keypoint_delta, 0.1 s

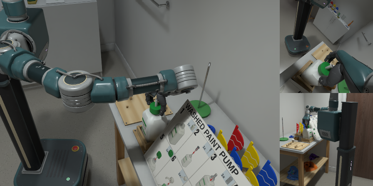R 84 638 689, 0 100 0, -53 0 85, 57, tips 15 10 125, 24 82 126, 7 83 126, -10 40 66, -21 39 59. Base. Camera 816, 2 64 77, 100 -4 0

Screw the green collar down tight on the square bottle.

R500500500494500507505500491t500505500i500495500m500494500r500500500l500500500 B500500500
